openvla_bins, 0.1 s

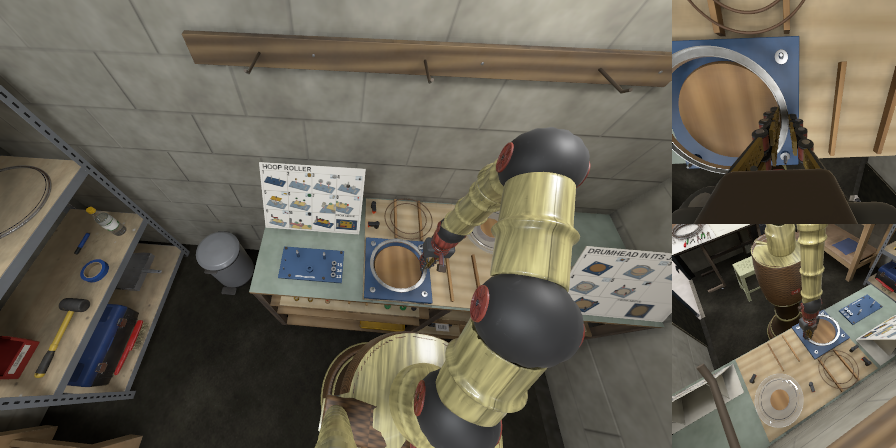R 348 156 1049, 1 50 87, 100 6 -5, 14. Base. Camera 1810, 0 -50 -87

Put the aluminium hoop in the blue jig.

128 128 128 128 128 128 0 128 128 128
